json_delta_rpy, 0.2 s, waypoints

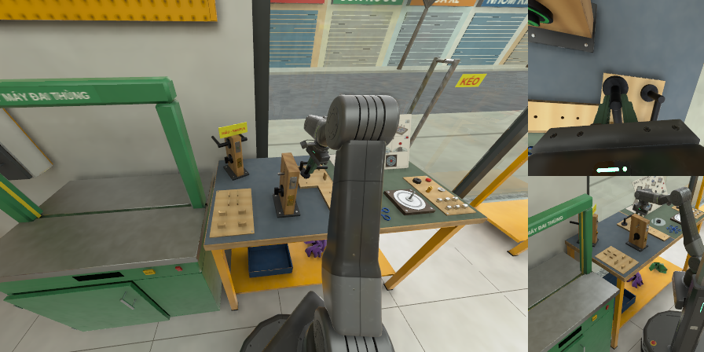R 520 419 96, -4 20 -98, 39 90 17, 19. Base. Head 47 38. Camera -110 66 589, 54 58 -61, 73 -68 0

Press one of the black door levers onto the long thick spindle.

{"arm": {"position": {"x": -7.0, "y": -10.1, "z": 10.2}, "rotation": {"roll": 11.8, "pitch": 4.1, "yaw": 9.5}, "grip": 0.00}, "base": {"forward": -0.2, "left": 0.1, "turn_left": 0.1}}
